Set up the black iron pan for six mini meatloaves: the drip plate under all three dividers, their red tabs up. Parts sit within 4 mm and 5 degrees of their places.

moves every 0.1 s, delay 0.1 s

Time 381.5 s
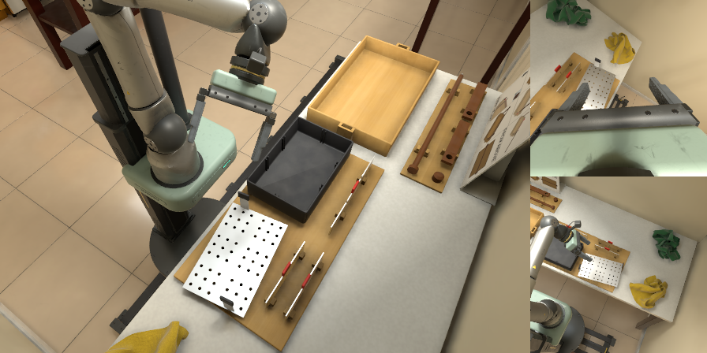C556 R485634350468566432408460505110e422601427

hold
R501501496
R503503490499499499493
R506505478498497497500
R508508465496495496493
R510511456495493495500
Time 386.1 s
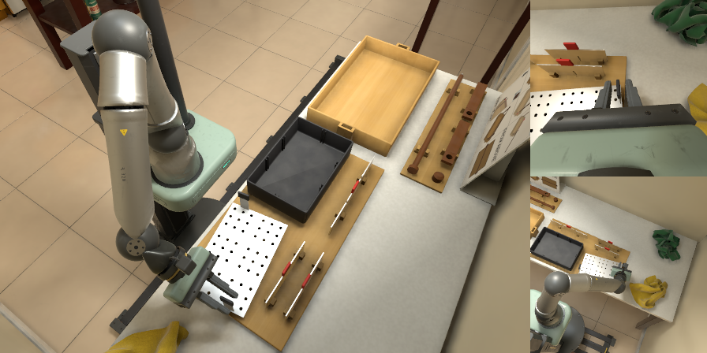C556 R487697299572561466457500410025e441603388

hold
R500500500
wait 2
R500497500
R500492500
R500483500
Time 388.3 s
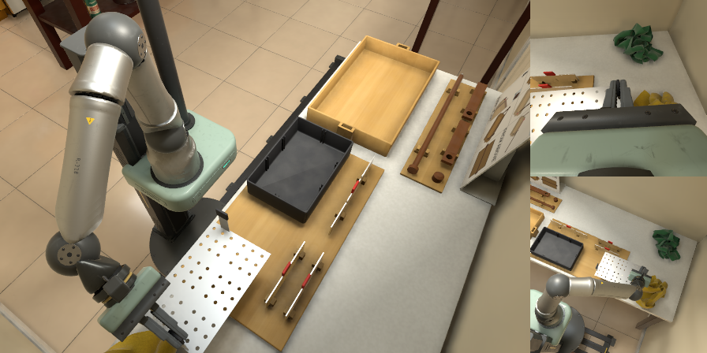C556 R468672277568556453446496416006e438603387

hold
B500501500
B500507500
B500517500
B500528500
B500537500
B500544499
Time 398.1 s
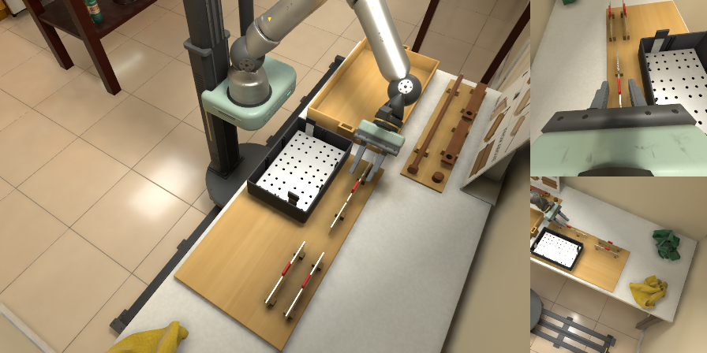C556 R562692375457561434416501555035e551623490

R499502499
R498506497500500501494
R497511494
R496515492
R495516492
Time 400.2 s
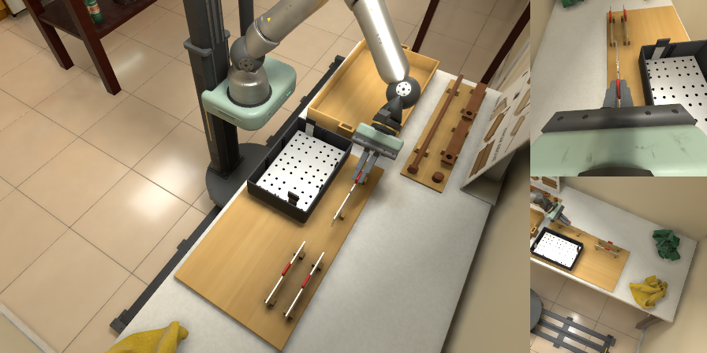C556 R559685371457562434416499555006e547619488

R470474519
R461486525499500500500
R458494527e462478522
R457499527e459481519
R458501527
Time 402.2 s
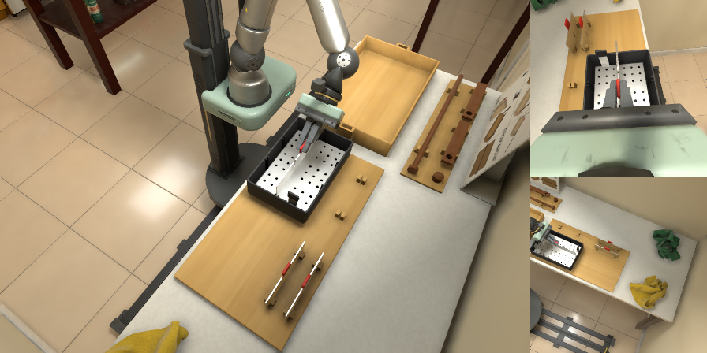C556 R527686391458565436416500555006e518604499

R501510501498500501500
R502513502497500503500
R501517502498500502500
R500519501
R500514500
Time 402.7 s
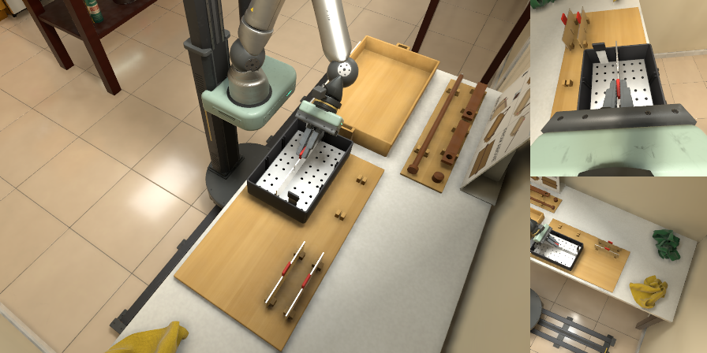C556 R527693391457562434416500555006e526607501

R501508500
R500503501
hold
R500500500500500500500
hold
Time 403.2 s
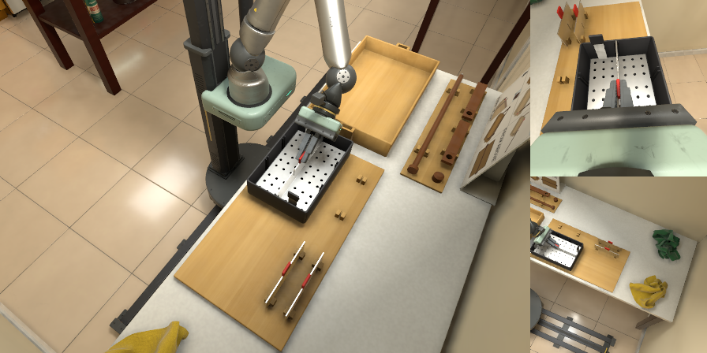C556 R527697391457562434416500554006e530609501

R500501500500500500516
hold
R500500500
hold
R500498500
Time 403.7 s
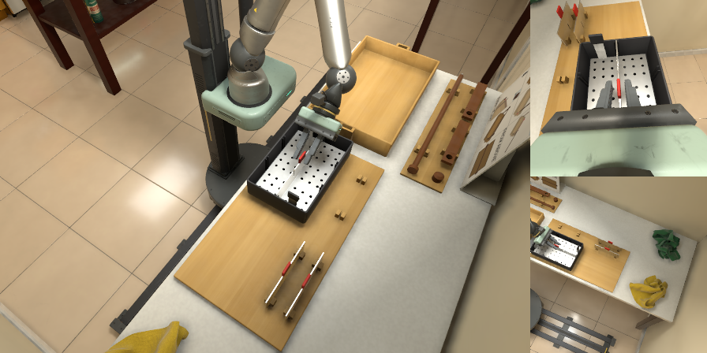C556 R527697391457562434416500554022e530609501

R500493500e497498502
R500486499e491496502
R500477495
R498472488500500500503
R495479471499500500500
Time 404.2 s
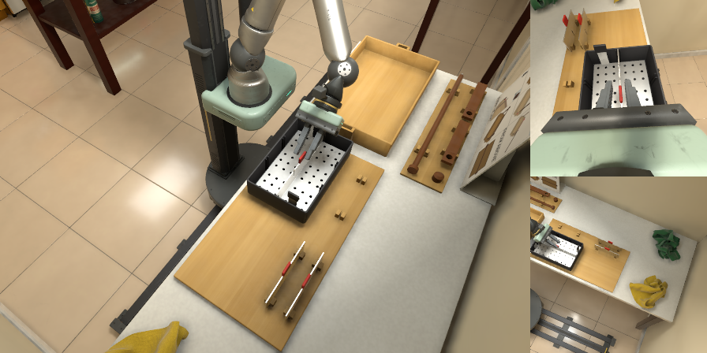C556 R527688389457562434416500554025e523606500

R494492455
R494499448499500501500
R493500448499500501505
R493500448
R493501448499500500500
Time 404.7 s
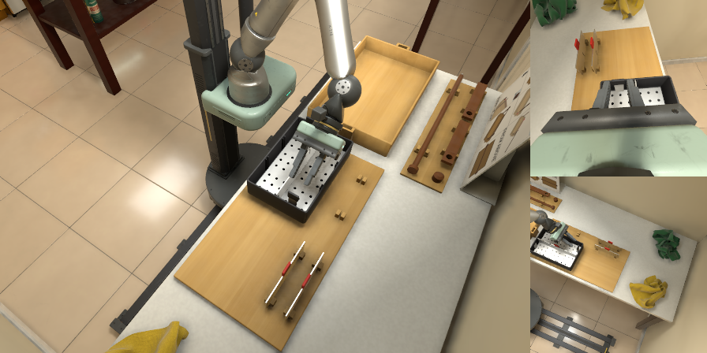C556 R523686365456561434416499555030e533611487

R493501448
R494501448498499500505
R493500447
R494501448
R494505452499500501500
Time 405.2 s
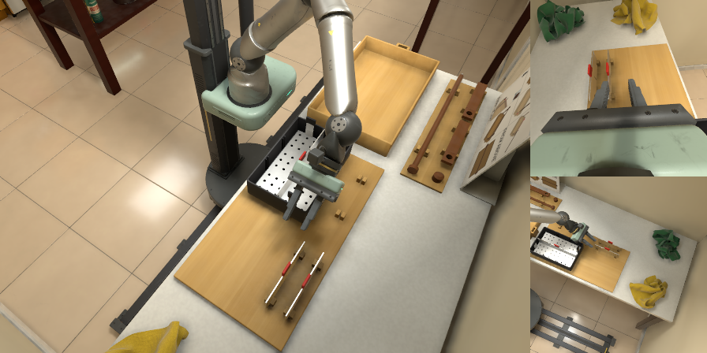C556 R519686334456559433416500555035e537622459

R494509459e502524465
R496512473e503518477
R497512487
R500508496
hold
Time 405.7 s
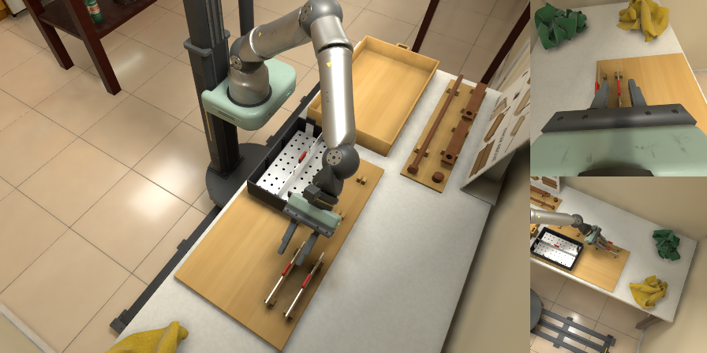C556 R517691321455558432416500555035e537630447

hold
R499503499500500500496
R498508497500500500490
R496513494
R495516492
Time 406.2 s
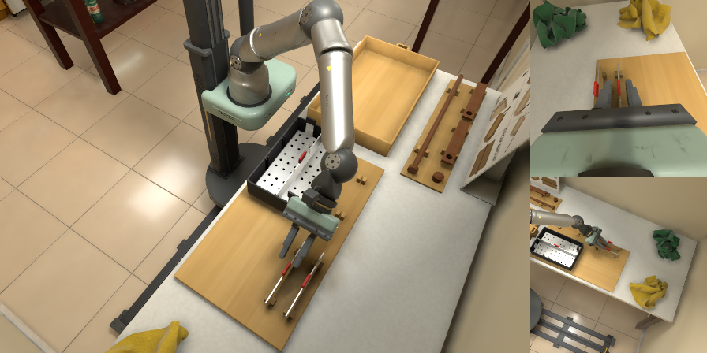C556 R516694320455558432416500555025e538632445

R495515492
R496512494499499500500
R497507497
R499503499500500500500
hold
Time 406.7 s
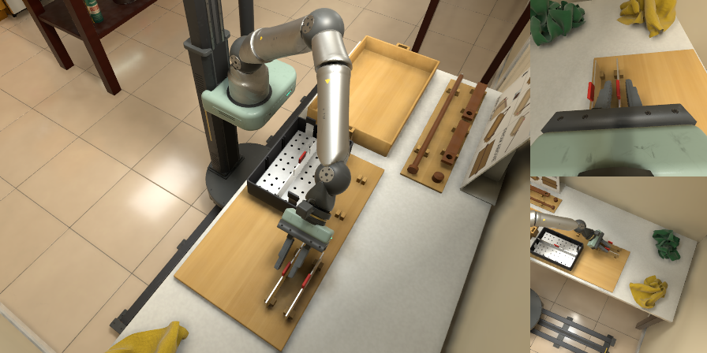C556 R514700317456558431416500554025e538635442

hold
R500500500500500500475
hold
hold
hold
R500499500
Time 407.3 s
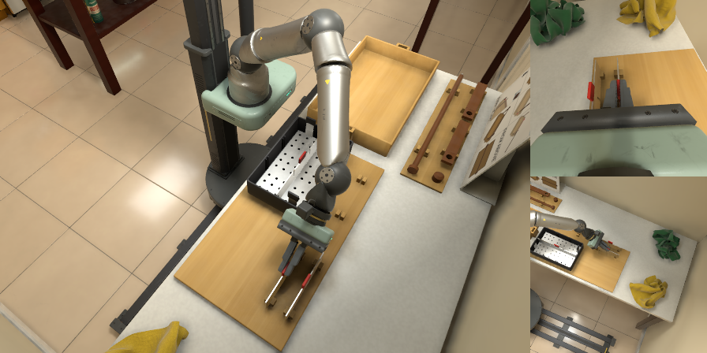C556 R514700317456558432416500554006e538635442

R500494500
R500486500
R499475500
R500465500
R500456502499498500500
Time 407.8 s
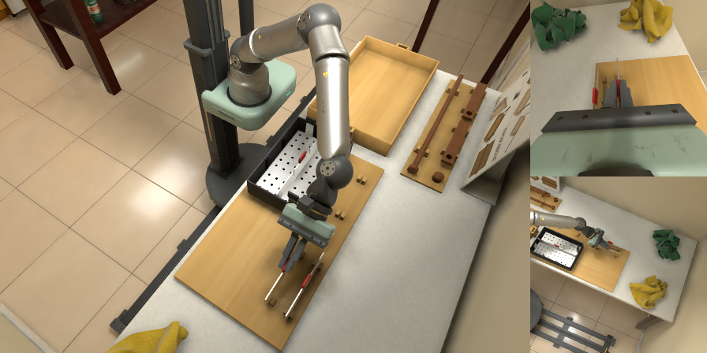C556 R514692317456558432416500554006e536633443

R501452503499496500500
R501462508497491501500
R503476512495485502500
R504486515495483503500
R504492515495483502500
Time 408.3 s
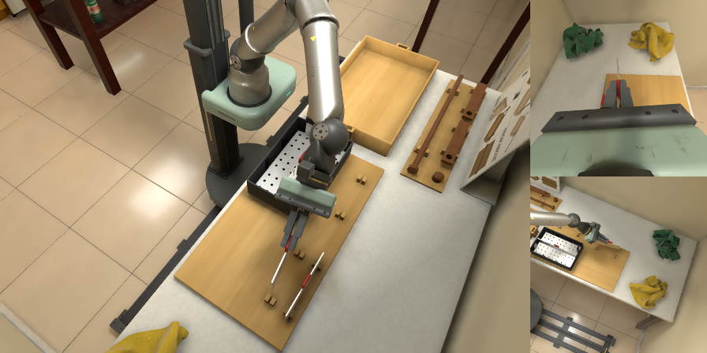C556 R515672322469552420407500536006e527618456

R505496516495482501500
R505496518496482501500
R504497518497483501500
R505497519497483501500
R504498521497482500500
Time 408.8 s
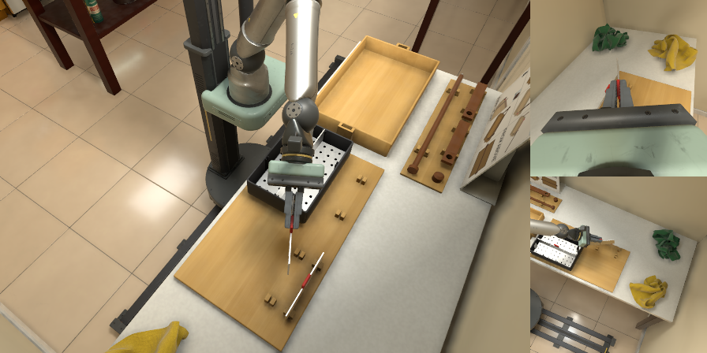C556 R518670331497545411400500504006e521610468

R505499523498482500500e467485516
R505499525499482500500e460485515
R505499526500482500500e462487515
R505500528501482500500
R505501529502482500500
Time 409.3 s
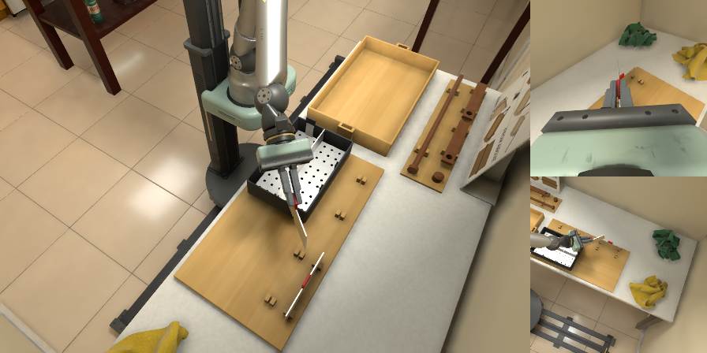C556 R520669344524543413404500473006e506604475

R505503531502482501500
R505504532503481502500
R505504533504482502500
R503505533504483502500
R503506534504482503500
